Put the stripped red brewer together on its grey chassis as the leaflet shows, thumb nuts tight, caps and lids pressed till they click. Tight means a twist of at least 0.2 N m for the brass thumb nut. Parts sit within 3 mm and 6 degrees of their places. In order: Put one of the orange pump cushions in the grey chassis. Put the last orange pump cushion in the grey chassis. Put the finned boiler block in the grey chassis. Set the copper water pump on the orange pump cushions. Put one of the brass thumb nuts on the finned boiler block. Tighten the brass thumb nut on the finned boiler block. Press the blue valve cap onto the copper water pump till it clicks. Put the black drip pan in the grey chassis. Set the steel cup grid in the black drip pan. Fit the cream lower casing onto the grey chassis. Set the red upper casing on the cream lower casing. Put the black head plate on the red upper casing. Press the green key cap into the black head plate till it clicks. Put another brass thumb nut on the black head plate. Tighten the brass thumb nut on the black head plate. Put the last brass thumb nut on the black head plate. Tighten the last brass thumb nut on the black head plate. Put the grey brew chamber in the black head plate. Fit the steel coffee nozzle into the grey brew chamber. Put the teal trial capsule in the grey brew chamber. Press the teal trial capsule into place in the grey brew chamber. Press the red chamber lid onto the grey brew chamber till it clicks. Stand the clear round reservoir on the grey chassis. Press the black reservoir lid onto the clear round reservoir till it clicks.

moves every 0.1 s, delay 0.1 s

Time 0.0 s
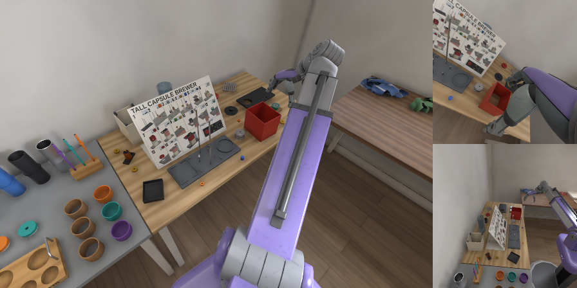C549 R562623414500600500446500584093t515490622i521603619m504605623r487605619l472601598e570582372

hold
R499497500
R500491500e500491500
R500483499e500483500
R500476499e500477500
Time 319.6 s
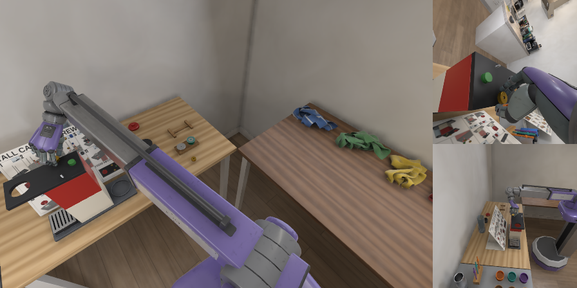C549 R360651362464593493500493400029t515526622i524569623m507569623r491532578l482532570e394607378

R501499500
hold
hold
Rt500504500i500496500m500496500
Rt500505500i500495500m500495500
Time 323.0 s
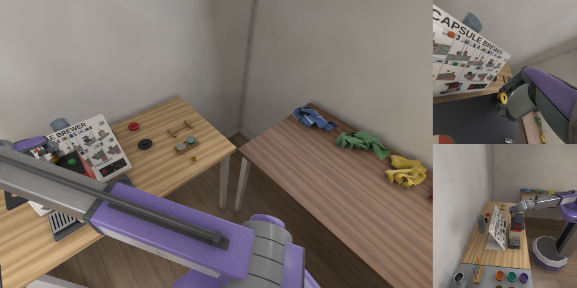C549 R359651362535594505508492599023t514528622i523566623m506566624r492529565l483531557e367607324

R503499497500461501500t500499500r500500499
R504499497500452501500t500497500i500503500m500503500
R505499497501448501500
R505499497501447501500i500501500m500502500
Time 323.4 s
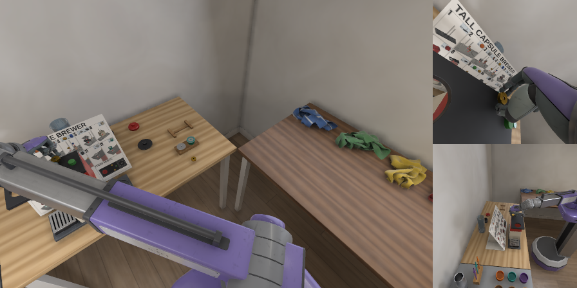C549 R359651362527594522454493589026t514527622i524568623m506568623r493529565l483531557e382607320

R505498499500448501500t500498500
R505498500500448501500
R505498501500448502500r500500501l500500501
R505499501500448502500t500501500r499501506l500499504
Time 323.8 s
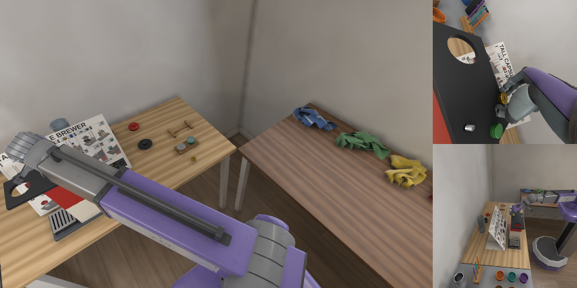C549 R359651361502594535403493523029t514525622i524568623m506569623r493529565l483531557e409608330

R505498502499448502500i500501500r499501507l500499505
R505498503499447501500t501501500r499501506l500500504
R503498504499447501500l500500503
R502499504499447501500r500501504l500502506
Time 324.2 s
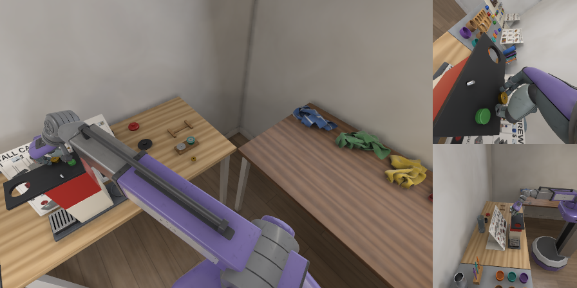C549 R360651362480593529409493459029t515526622i524569623m506569623r492530572l483530562e415608345

R502499505499447501500
R502498504499447500500r500501503l500501502
R501498504499448500500l500501502
R501498505499451500500r500500501l500501502
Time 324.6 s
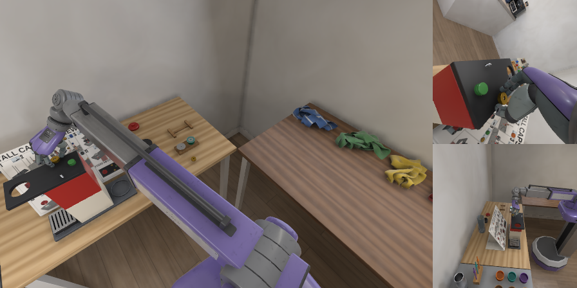C549 R360651362465593507464493407028t515526622i524569623m506569623r492531576l482532567e406608368

R501498503498468499500r500500501l500501503
R501499501r500500501
hold
R502499500500500500500l500500501
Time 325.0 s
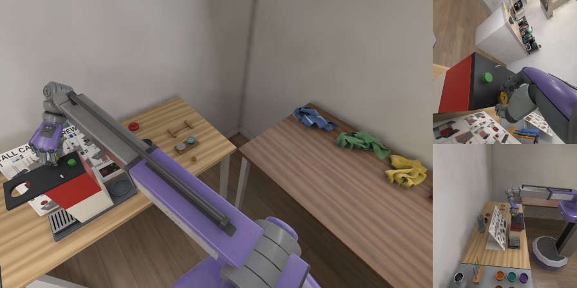C549 R360651363465593492500492400028t515526622i524569623m506569623r492531578l482532569e393607379

Rl500500501
Rt500501500i500497500m500498500l500500502
Rt500505500i500494500m500494500
Ri500493500l500500501
Rt500504500i500498499m500499499
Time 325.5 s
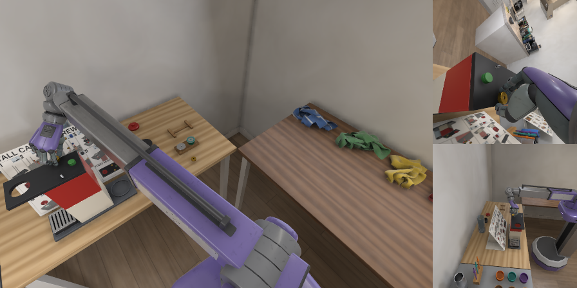C549 R360651362465593492500492400022t515529622i524566623m506567624r492531578l482532570e393607379

R501498500500503500500t500501500i500497500m500497499
R502499500500514500500t500506498i499495499m500495498r500500498l501500499
R502499498500527500500t501510497i499492499m500492498r500499496l501499496
R502499497500539500500t501511496i498491498m500492497l502499496
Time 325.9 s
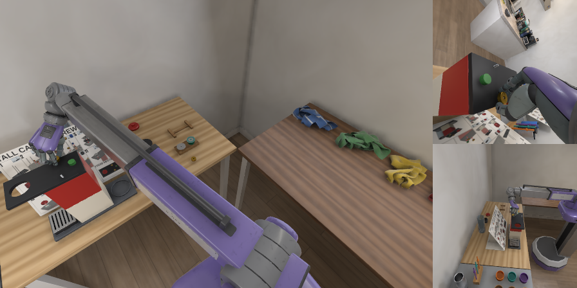C549 R360651362465594500480492402020t515530622i524565623m506566623r492531577l482532569e399608375

R501499497500547501500r500499496l502499496
R501498497500551501500r500499496l502500496
R501498497500553501500t502511497r500499496l501499496
R500498497501553501500r500499496l501499496
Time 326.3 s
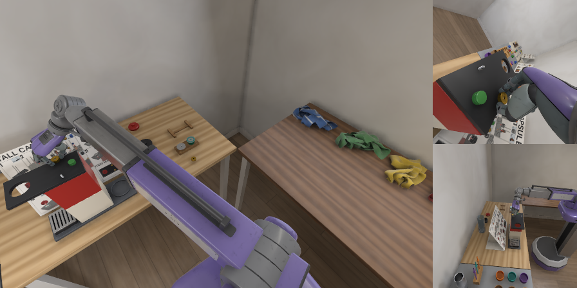C549 R360652362472594519426492433020t514530621i524565623m506565623r492530573l484531564e411608362

R500498498501552501500r500499496l500499496
R499498498501552501500r500499496
R499499498501552501500r500499496
R498499499501552500500r500499496l500501499
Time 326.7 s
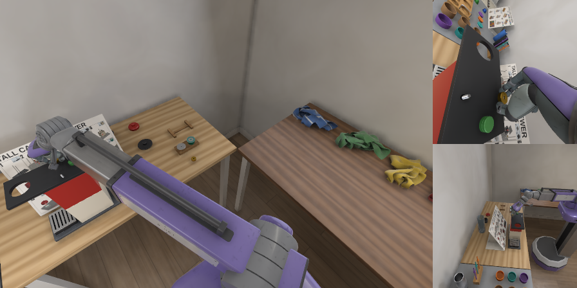C549 R360652362497594534401492512019t515531621i524565623m506566623r492528568l483530559e412608334

R498499500501552500500
R498499501501552500500
R498499501501552499500t503510497r500501497l501501499
R498499502501553499500
